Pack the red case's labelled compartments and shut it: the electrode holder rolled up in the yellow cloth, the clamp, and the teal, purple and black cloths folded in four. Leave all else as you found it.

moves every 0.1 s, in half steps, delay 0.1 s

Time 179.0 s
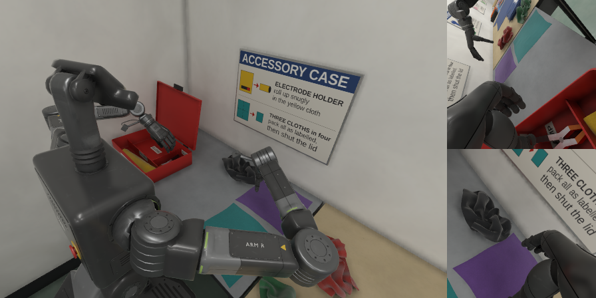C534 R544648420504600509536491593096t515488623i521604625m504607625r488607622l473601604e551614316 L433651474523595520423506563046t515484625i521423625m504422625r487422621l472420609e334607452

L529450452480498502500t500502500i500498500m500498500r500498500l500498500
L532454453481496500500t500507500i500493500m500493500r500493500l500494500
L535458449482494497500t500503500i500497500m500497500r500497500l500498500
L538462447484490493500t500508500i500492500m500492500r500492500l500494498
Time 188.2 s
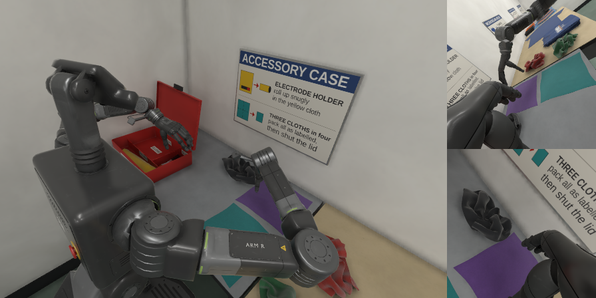C534 R543649418503600508536491593096t515488623i521604625m504607625r488607622l473601604e547614312 L453631442530595492416531544096t515512623i521396625m504394626r487393622l472396602e341608455

B456500500
B462500500
B477500499
hold
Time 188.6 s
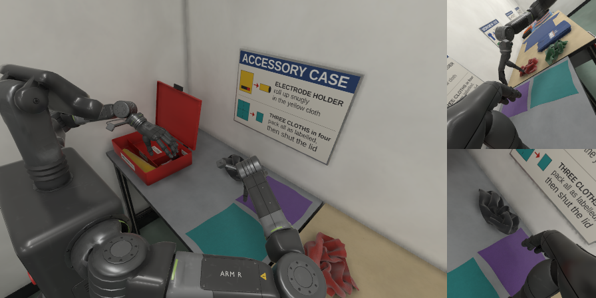C534 R530647403505599509536490593096t515488623i521604625m504607625r488607622l473601604e538614301 L439629428531595493416531544096t515512623i521396625m504394626r487393622l472396602e331608445

hold
hold
hold
hold
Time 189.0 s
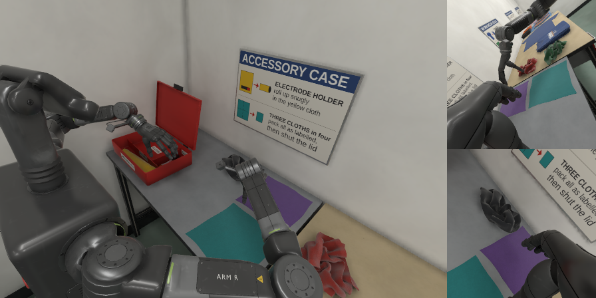C534 R531649405503600508537491593096t515488623i521604625m504607625r488607622l473601604e537614300 L441631429530595492416531544096t515512623i521396625m504394626r487393622l472396602e331608444

hold
hold
hold
hold
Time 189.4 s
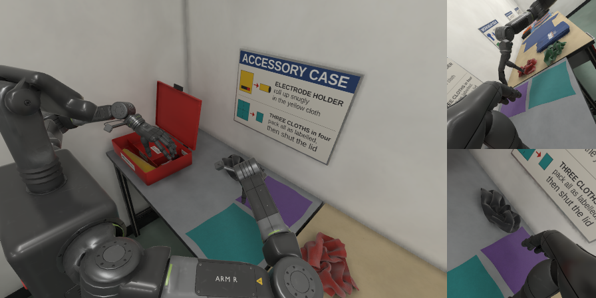C534 R530648403504600509537490593096t515488623i521604625m504607625r488607622l473601604e537614300 L440630428531595492416531544096t515512623i521396625m504394626r487393622l472396602e331608444

hold
hold
hold
hold
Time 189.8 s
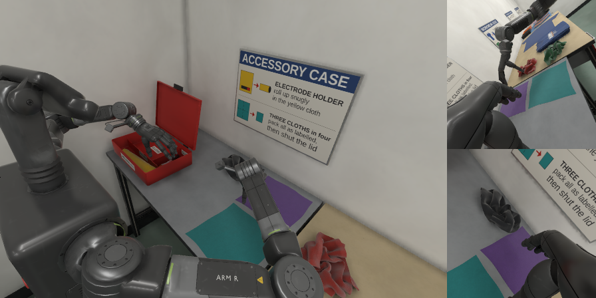C534 R530648403504600509537491593096t515488623i521604625m504607625r488607622l473601604e537614300 L440630428530595492416531544096t515512623i521396625m504394626r487393622l472396602e331608444

hold
hold
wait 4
R501500490500502500500 L510504494501494502500
R502504480498504501500 L522510487499488503500
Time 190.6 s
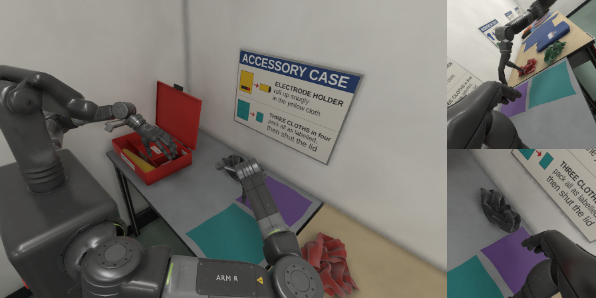C534 R530648403504600509537491592096t515488623i521604625m504607625r488607622l473601604e537614300 L441631428530595493415530543096t515512623i521396625m504394626r487393622l472396602e331608444

R505508469498506501500 L538518477499482505500
R505512462498506501500 L547522474500478507500
R506514456498508501500 L555526471498474508500
R508514455497510502500 L559528469498472508500
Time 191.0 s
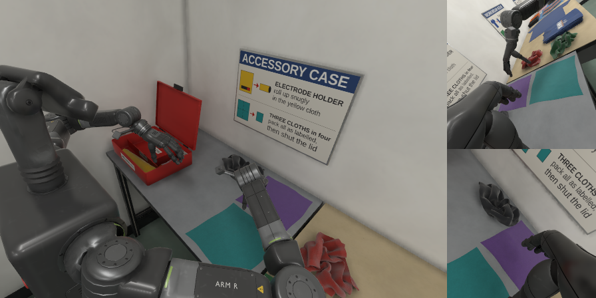C534 R531651396504600507541492591096t515488623i521604625m504607625r488607622l473601604e536614293 L450636423526596496408526529096t515512623i521396625m504394626r487393622l472396602e341610448

R507512454497510502500 L560530468498470508500
R507514454497508502500 L559530469500470507500
R507514454497508502500 L559528469500470507500
R507514454497510502500 L559530469498470508500
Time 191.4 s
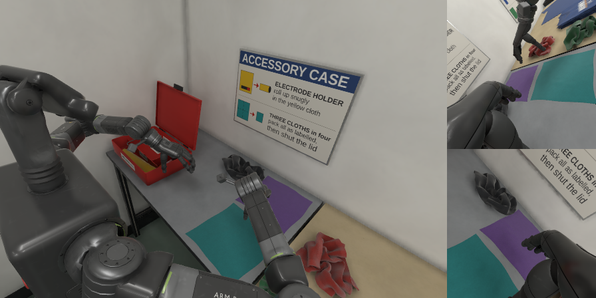C534 R533654387503600505547495588096t515488623i521604625m504607625r488607622l473601604e536614287 L461642418521598499403521512096t515512623i521396625m504394626r487393622l472396602e354613452

R504514453497510502500 L559530469498470508500
R505514455497508502500 L559530469498470508500
R504514456497508502500 L559530469500470507500e604516494
R503516458497508502500 L558530472500470507500
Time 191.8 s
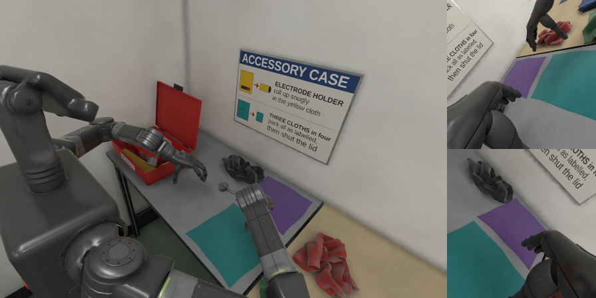C534 R534657378501600502553497585096t515488623i521604625m504607625r488607622l473601604e534614279 L473648412515599501402515490096t515512623i521396625m504394626r487393622l472396602e375618454

R502520461497510502500 L555532471500472507500
R499522463497510502500 L552536471498472508500
R495528465498506501500 L547542474498474508500
R495530468500506500500 L546546475497478507500
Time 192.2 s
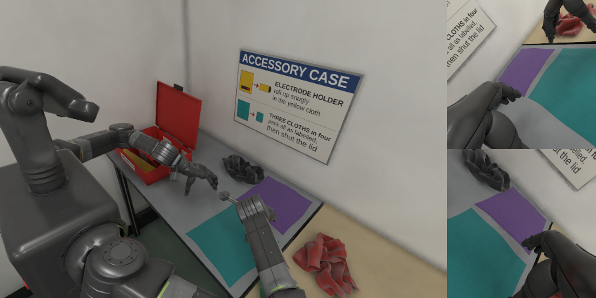C534 R535663369500600500558500581096t515488623i521604625m504607625r488607622l473601604e532614270 L486657405508600502406508468096t515512623i521396625m504394626r487393622l472396602e400623448

R492532472 L541552475499480505500
R490532476500504500500 L538554475499482505500
R491536477500506500500 L535554477499482505500e550524463
R491534482 L533548480499484505500e542520465
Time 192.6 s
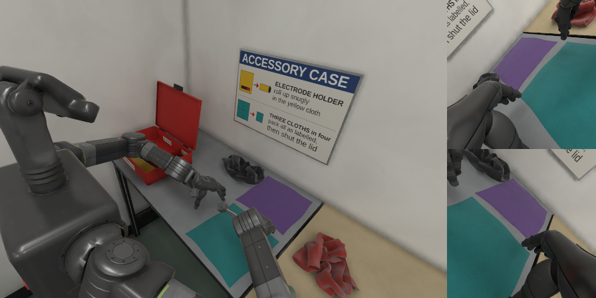C534 R534669364500600500561500579096t515488623i521604625m504607625r488607622l473601604e530614266 L494667401503600502410504456096t515512623i521396625m504394626r487393622l472396602e409628442

R492528486499504498500 L525540483498488504500e534518470
R492520491 L516528488498490501500
R494510494 L508514493
R496500498 L502504499500498500500
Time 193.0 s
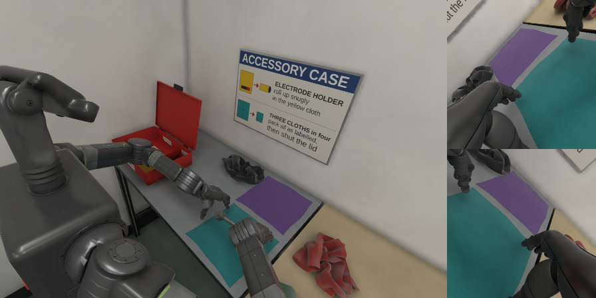C534 R533675361500600500563500578096t515488623i521604625m504607625r488607622l473601604e529615264 L499675397500600500414501448096t515512623i521396625m504394626r487393622l472396602e416632436

L498498501
hold
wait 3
L495496503
hold
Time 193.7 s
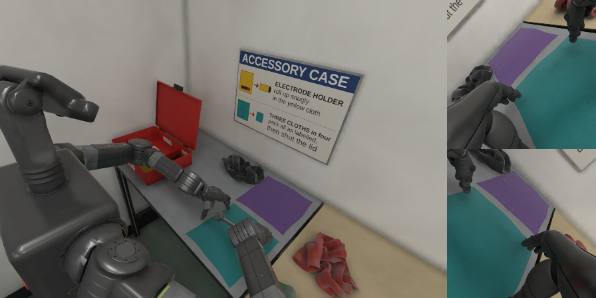C534 R533675361500600500563500578096t515488623i521604625m504607625r488607622l473601604e529615264 L499675397500600501414501448096t515512623i521396625m504394626r487393622l472396602e416632436

hold
hold
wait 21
R497504499 L497506499
R499512498 L499512498
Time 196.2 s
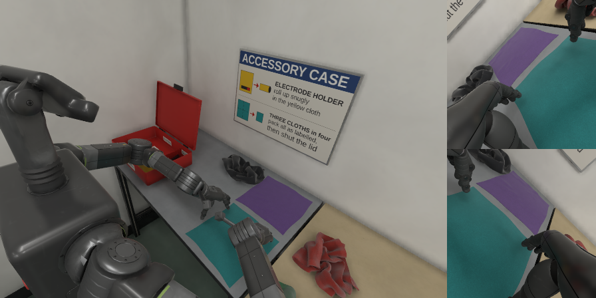C534 R533676361501600500563500578096t515488623i521604625m504607625r488607622l473601604e529615264 L499676398500600501414501448096t515512623i521396625m504394626r487393622l472396602e416632436

R499522498 L500522500
R499528498 L502530499
R499534498503500501500 L500536500
R502532499 L500532500
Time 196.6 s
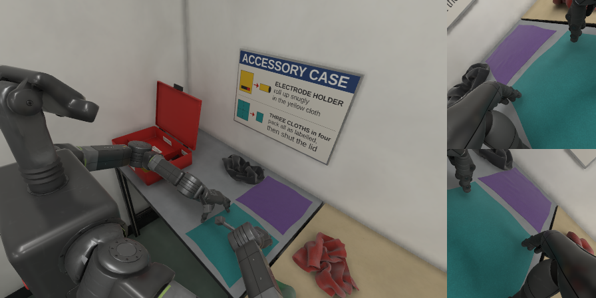C534 R533681361500600500563500578096t515488623i521604625m504607625r488607622l473601604e529616264 L500681398500600500414500448096t515512623i521396625m504394626r487393622l472396602e416635435

R499526498 L500526500
R499516498 L500518500
hold
R498500501
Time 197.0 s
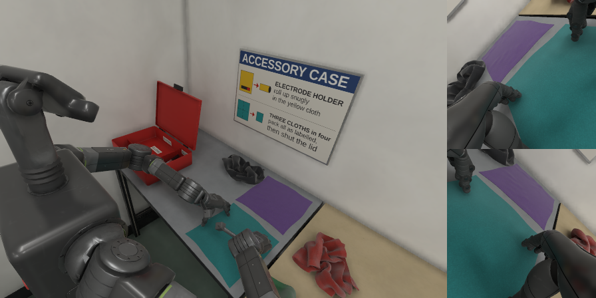C534 R533686360500600501563499578096t515488623i521604625m504607625r488607622l473601604e528618264 L500686398500600501414501448096t515512623i521396625m504394626r487393622l472396602e415638434

L497498499
hold
R497498499
hold
R497500499 L497502499
R497504499 L497504499
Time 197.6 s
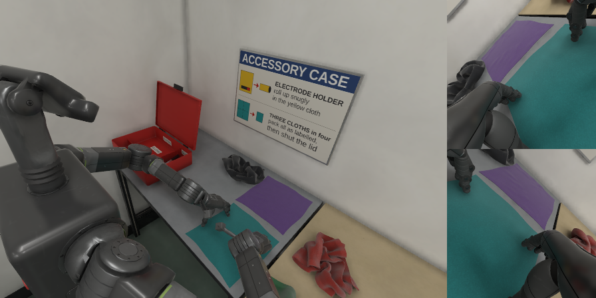C534 R533686360500600501563499578096t515488623i521604625m504607625r488607622l473601604e528618265 L500686398500600501414501448096t515512623i521396625m504394626r487393622l472396602e415638434

R498506501 L497506499
R498506501 L498504501
R498504501 L498506501
R497506499
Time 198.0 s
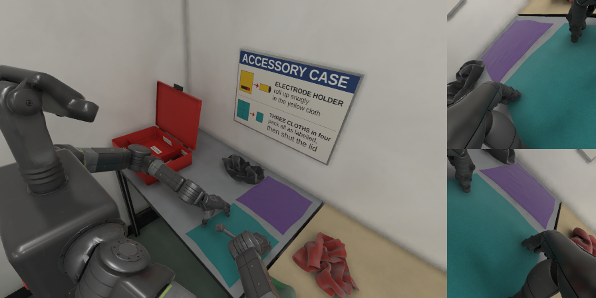C534 R533687360500600501563499578096t515488623i521604625m504607625r488607622l473601604e528619265 L500687398501600501414501448096t515512623i521396625m504394625r487393622l472396602e415638433

L497506499498500501500
hold
R500506500 L498506501
Lm501500500
hold
Rt501501500 Lt501500500
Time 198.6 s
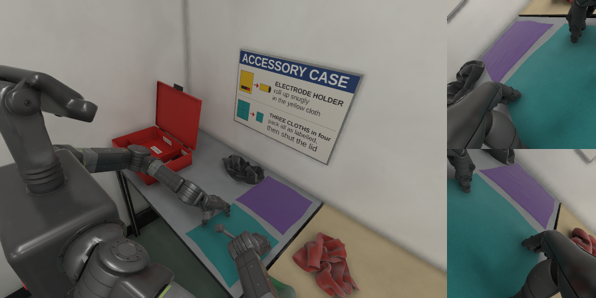C534 R533688360501600502563498578096t515487623i521604625m504607625r488607622l473601604e528619265 L500687398502600501414502448096t515512623i521396625m503394625r487393622l472396602e415639433

hold
Lm501500501
Lm502500501
hold
Rt501502501m500499501
hold
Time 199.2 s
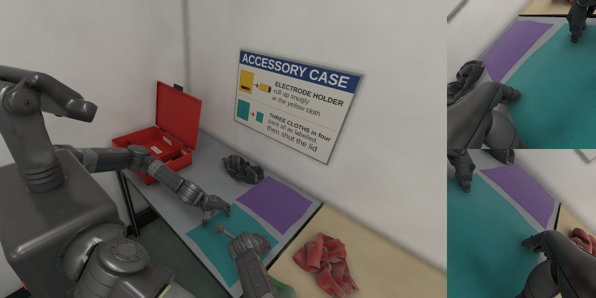C534 R533688360501600502563498578096t515487622i521604625m504607625r488607622l473601604e528619265 L500687398502600501414502448096t515512623i521396625m504394625r487393622l472396602e415639433

hold
Rt501502501
hold
Rt501502500
Rt501502500 Lt501499500
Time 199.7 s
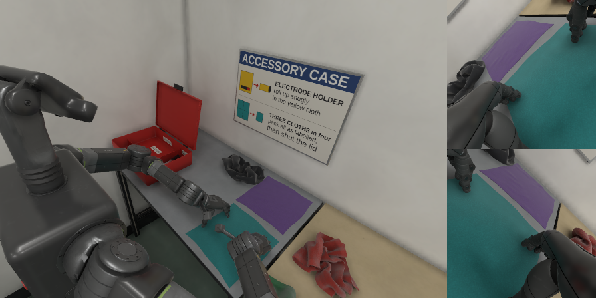C534 R533688360501600502563498578096t515487623i521604625m504606625r488607622l473601604e528619265 L500687398502600501414502448096t515512623i521396625m504394625r487393622l472396602e415639433

Lt501498500
R497506499
Rm500499500 Lt500497500
Lt500497501
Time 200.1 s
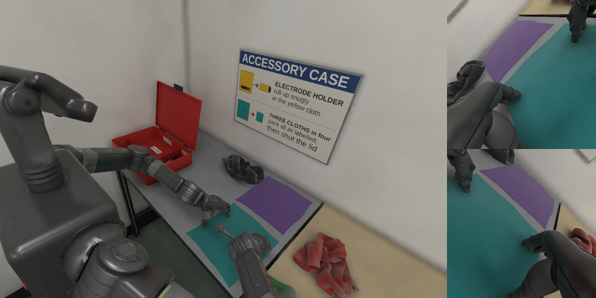C534 R533688360501600502563498578096t515489623i521604625m504607625r488607622l473601604e528619265 L500687398502600501414502448096t516510623i521396625m504394625r487393622l472396602e415639433

hold
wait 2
Rt501500501
Lt499499500
Rt501500500m500498501
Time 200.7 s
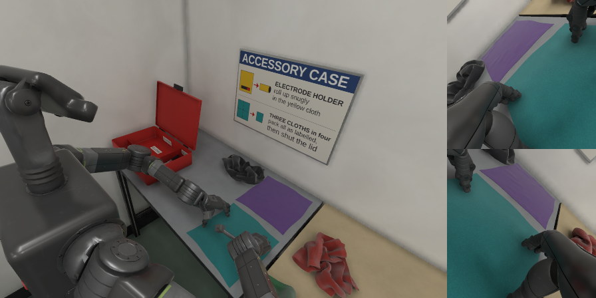C534 R533688360501600502563498578096t515488623i521604625m504607625r488607622l473602604e528619265 L500687398501600501414502448096t516509623i521396625m504394625r487393622l472396602e415639433

Rt501499499
Rt501498499
Rt500497499
Rt500496498
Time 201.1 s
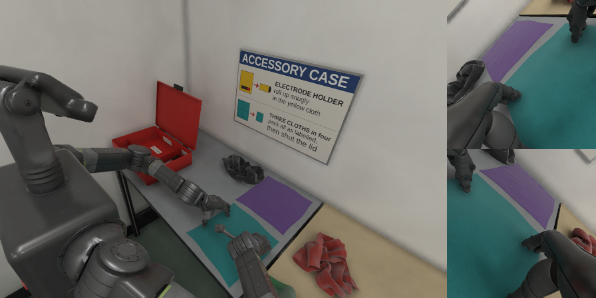C534 R533688360501600502563498578096t515487622i521604625m504606625r488607622l473602604e528619265 L500687398501600501415502448096t516509623i521396625m504394625r487393622l472396602e415639433

Rt500495498
hold
R497506499498500501500t500502501 L498506501500500500500
Rt500504502 Lm501500501
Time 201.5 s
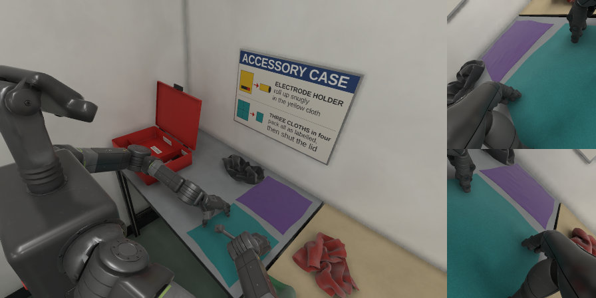C534 R533688360501600502563498578096t515483621i521604625m504607625r488607622l473602604e528619265 L500687398502600501415502448096t515509623i521396625m504394625r487393622l472396602e415639433

R499506498498502501500t500504502 L498506501500502500500
Rt500504502m501498501 Lt500499500
R498506501498500501500
Rt500505502m500497501
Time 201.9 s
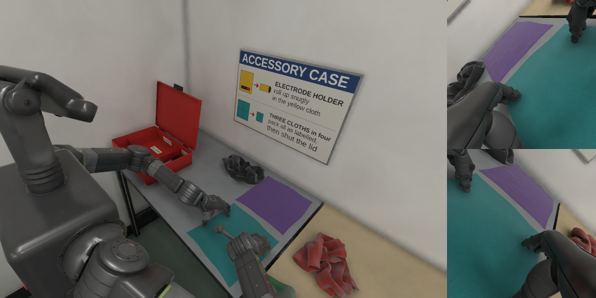C534 R533688360502600502563497578096t515484622i521604625m504607625r488607622l473602603e528619265 L500687397502600502414503449096t515509623i521396625m504393626r487393622l472396602e415639433

Rt500506502
hold
R500506500t500507502
Rt500507502 Lm500501500
Rt500507502m500496501
Rt500507502
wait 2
Rt500509503i499500500m500494501r500498500l499501500 Lt500497501i501500500m500503500r500502500l500501500
R500504500i499500500 Li501500500
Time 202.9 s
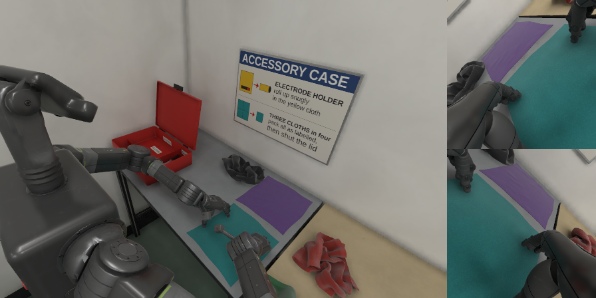C534 R533688360502600502563497578096t515487623i521604625m504607625r488607622l472603603e528619265 L500687397502600501414503449096t515509623i521396625m504393625r487394622l472396603e415639433

Ri501500500m500493501 Li500499500m500504500
Rt500507502i501500500m500495501
Ri500497501m500498500r500495500l500497502
Rt500507502i500495501m500498500r500493500l501495503
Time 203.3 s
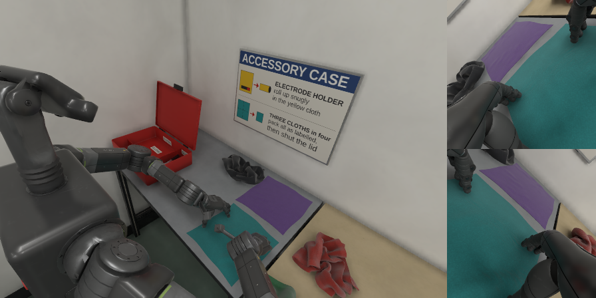C534 R533688360501600502563498578096t515489624i521604625m504605626r488605622l472603603e528619265 L500687397502600501414502449096t515509623i521395625m504395625r487395622l472397602e415639433

Rt500505501i500496501 Lm500503500
Rt500504501i500499500m500498500
Rr500498500
Ri500499500m500497500r500498500l500499500 Lm500502501
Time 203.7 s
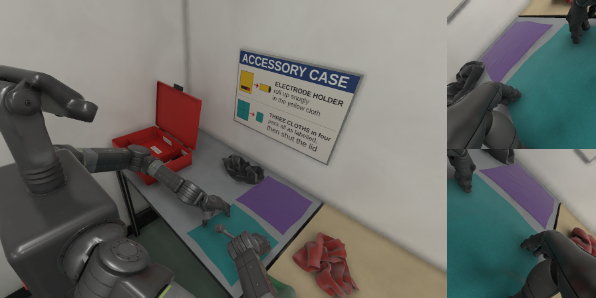C534 R533688360501600502563498578096t515489623i521600626m504605625r488598622l473597606e528619265 L500687397502600501414502449096t515509623i521395624m504396625r487395622l472397602e415639433

Rr500498500
Rt500504501
Rr500499500
hold
Rl499503499
Lm500501501
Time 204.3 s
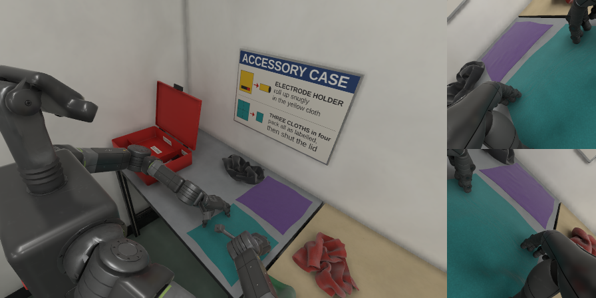C534 R533688360501600502563498578096t515489623i521600626m504604625r488596622l473593608e528619265 L500687397502600501414503449096t515509623i521395624m504396625r487395622l472397602e415639433

hold
L497506502
hold
hold
Lm501500500
R498506501
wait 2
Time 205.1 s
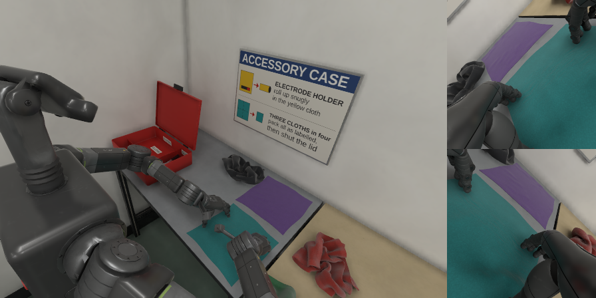C534 R533688360501600502563498578096t515489623i521600626m504603625r488595622l472596607e528619265 L500687397502600501414503449096t516509623i521395624m504396625r487395622l472397602e414639433

Rr500499500
R499504498
hold
Lm499500500
hold
R498506501
Lt499498500
hold
R500504500
hold
Lt500498500
Lm501500500
hold
R500506500
Lt500498501m500500501
hold
R498504501
hold
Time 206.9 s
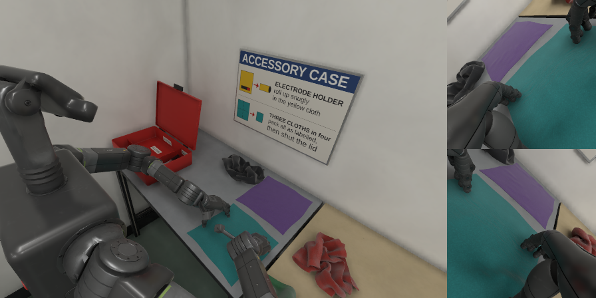C534 R533688360501600502563498578096t515489623i521600626m504603625r488595622l472596607e528619265 L500687397502600501414503449096t515508623i521395624m504395626r487395622l472397602e414639433

hold
R500506500
hold
R500504500
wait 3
R500506500 Lt501498500m500500499
Lt501497501i500502501m500502500r500501500l500500501
Rt500503501i500501500r500503500l500502499 Lm500502500
Rt500502501i500502500m500499501r500506500l500505498 Lr500501500
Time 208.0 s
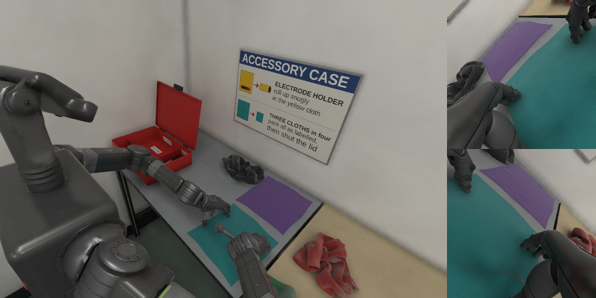C534 R533688360501600502563498578096t515489623i521600626m504603625r488596622l472596607e528619265 L500687397502600501414502449096t515508624i521397625m504396625r487396622l471397603e414639433

R498504501i500503500m500500501r500508500l500506497
Rt500504501i500501500m500498501r500504500l500504498 Lt500495501i500501500m500505500r500502500l501502501
Ri500498500m500498500r500498500l500499500
Rt501514503i500493501m500495500r500494500l500496502 Lm500505500
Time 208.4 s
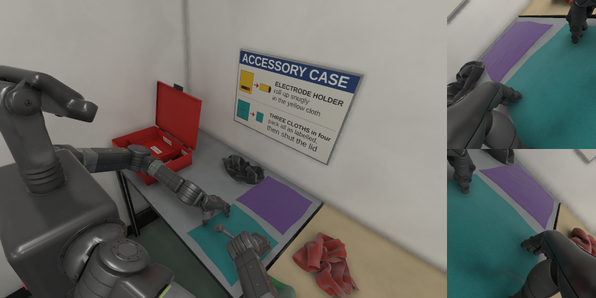C534 R533688360501600502563498578096t514489623i521601626m504603625r488601622l473600604e528619265 L500687397502600501414502449093t515508624i521400626m504398625r487398622l472398604e415639433

Rt501522504i500489501m500492500r500494500l500496502
R500506500t501521504r500495500l500496502 Lt500497501i500499499r500502500
Rt501516503m500495501r500496500 Li500496498l500501501
R503506501m500497500r500497500l500497501 Lt500497501i500498499m500502500r500503500
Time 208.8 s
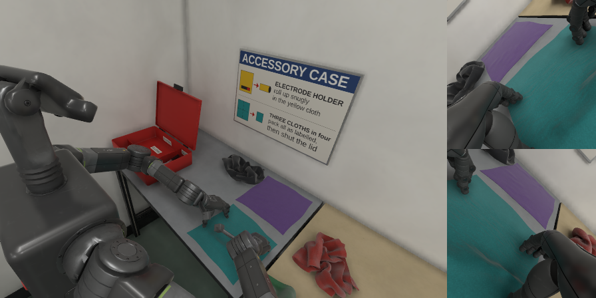C534 R533687360501600501563499578081t514497626i521591627m504595625r488594622l472595607e528619265 L500687397502600501414502449091t515507624i521402626m504401625r487399621l472399604e414639433

R503506501t501510501m500498500r500498500 Li500499499l500502501
R503504501t501508501 Li500499499
Rt501507501i500500499r500499500
Rt500505500i500501499r500499500l500499501
Rt500503500i500502499m500501500r500498500 L497506502i500497499
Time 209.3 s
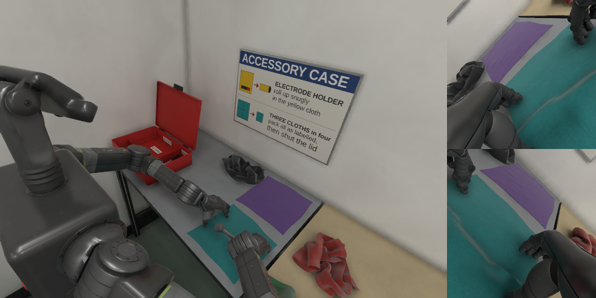C534 R533687360500600501563499578078t515499626i521590626m504594625r488592622l472593607e528619265 L500687397502600501414502449090t515507624i521402627m504402625r487401621l473402606e415639433

Rt500502500i500502500l500498501 Lt500492501m500502500r500504500l500502501
Rt500502500r500498500 Lt500484502i500501500m500505500
Rt500501500i500501500 Lt501477502i500506501m500507500
Lt501480502i500505501r500502500
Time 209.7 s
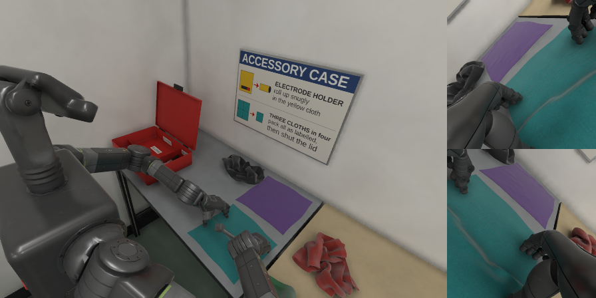C534 R533687360501600501563499578081t515497625i521592626m504594625r488590622l472592608e528619265 L500687397502600501414502449087t515505624i521402627m504404625r487404621l473404607e414639433

R500506500t500503500m500499500 Lt501482501i500504501m500504501r500502500l500501501
Lt501488500m500502500r500503500l500502501
Rt500502500 L499508505t501492500i500498499
Rr500499500l500499500 L500506504t501496500i500498499r500502500l500502501
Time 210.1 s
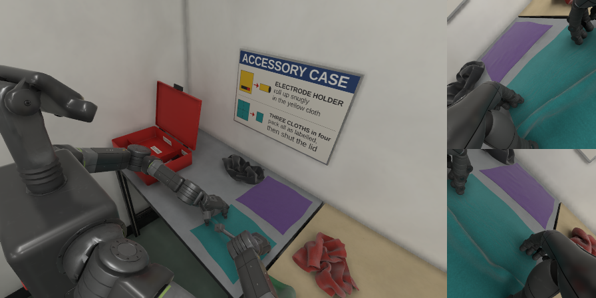C534 R533687360501600501563498578081t515497624i521593626m504594625r488590622l472591608e528619265 L500687397502600501414502449068t514492626i520408628m504411625r487407621l473406607e415639433

Rt500505501i500498500m500498500 Lr500502500l500502501
R500506500500500500500t500509501i500496500 Lt501499499i500497498
Rt501513501i500494500m500497500 Lt501495499i500498498m500501500
Rt501521501i500492500m500494500 Lt501487499i500502499m500503500r500501500
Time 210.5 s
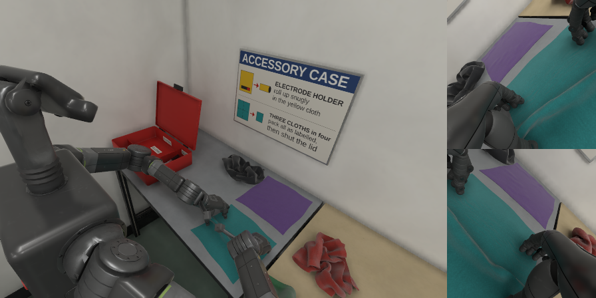C534 R533687360500600501563499578078t515499625i521589626m504594625r488589622l472590608e528619265 L500687397502600501414502449066t515491625i520409628m504411625r488409621l473408608e415639433

R500504500t502529500i499489500m500491500r499498500l500499501 Lt501485499i500506499m500506500r500503500l500503501
Rt501526499i500491500m500492500r499496500l500497501 Lt500507499i501499498m500498500r500500501
Rt500497499i500507500m500502500r500499500l500496501 Lt501514499m500495500r500498500l500498499
R501500502500500500500t500485499i500512500m500506500r500505500l500504499 L501500502500500500500t501518499
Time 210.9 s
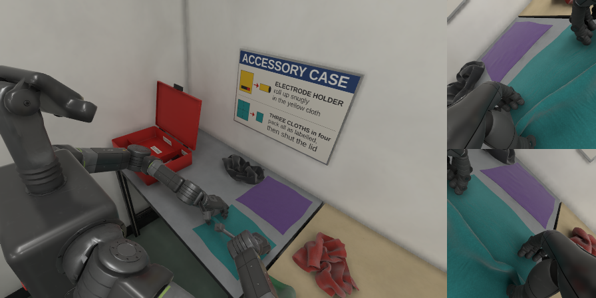C534 R533687360500600501563499578051t515517625i521581626m504586625r487586622l472587609e528619265 L500687397502600501414502449064t515490624i521411626m504411625r488410622l473410609e415639433

Rt500481498l500504499 Lt501515499l500497499
Rt500485498 Lt501510499
Rt500497499r500501500l500501499 L496498500t500500501
Rt500503501 Lt500495501
